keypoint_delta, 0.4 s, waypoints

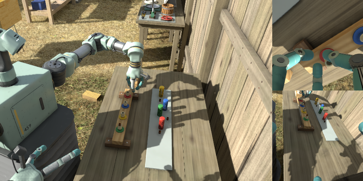R -202 597 425, 49 35 80, 82 12 -56, 142, tips 0 -82 147, 71 41 147, -71 41 147. L 21 770 1063, 0 100 0, -20 0 -98, 19, tips 0 18 146, 14 -8 146, -15 -9 145. Base. Camera 877, 2 59 80, 100 -4 0

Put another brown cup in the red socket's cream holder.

R501500500500500501500501501 L626508510498499495500499504t500501501i503498501m498499501 B500500500
